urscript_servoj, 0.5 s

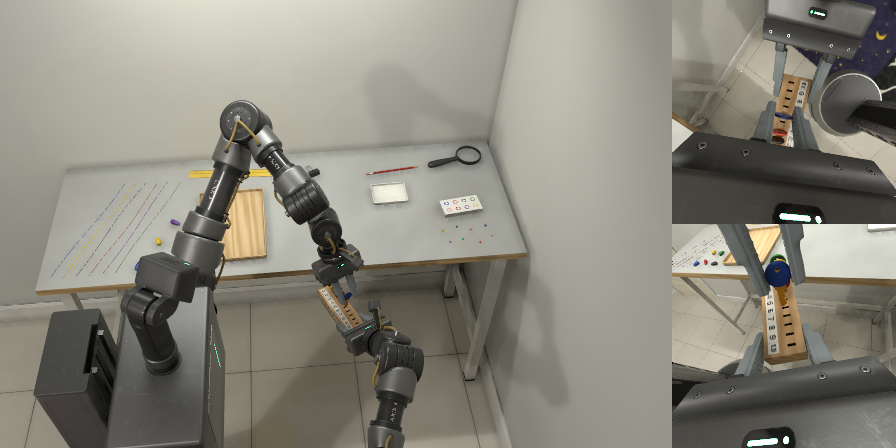R joints 79 -3 -73 78 -57 19 -121, 440 225 114, -36 77 -53, 91 42 0, 50. L joints -30 134 40 133 -44 17 -72, 436 260 177, 23 -28 -93, -90 -42 -9, 23. Torso joints 599. Camera 328 -728 1519, 6 67 -74, 100 -9 -1
servoj([1.3815, -0.0597, -1.2671, 1.3578, -1.0000, 0.3273, -2.1191]) # right
rq_move(140) # right
servoj([-0.5172, 2.3342, 0.7063, 2.3287, -0.7669, 0.2964, -1.2608]) # left
rq_move(201) # left
set_torso([0.599])

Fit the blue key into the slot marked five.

servoj([1.3795, -0.0578, -1.2652, 1.3605, -0.9980, 0.3276, -2.1191]) # right
rq_move(163) # right
servoj([-0.4866, 2.2775, 0.6718, 2.3517, -0.7923, 0.2952, -1.3045]) # left
rq_move(253) # left
